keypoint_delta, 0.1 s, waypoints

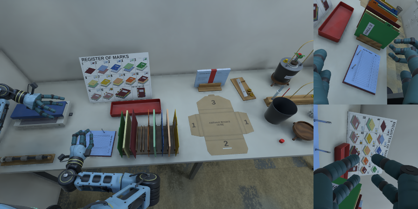R -367 731 359, -3 20 98, -17 -97 20, 17, tips 19 -17 131, 19 16 131, -19 17 131, -19 -17 131. L -518 669 478, 87 49 -6, 19 -43 -88, 112, tips 19 66 131, 19 -66 131, -19 -66 131, -19 66 131. Base. Camera 909, -3 81 58, 100 3 0

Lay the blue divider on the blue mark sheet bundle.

R522453558493509496480503498t500500500i500500500m500500500r500500500 L501499499500502502498501502 B500501500
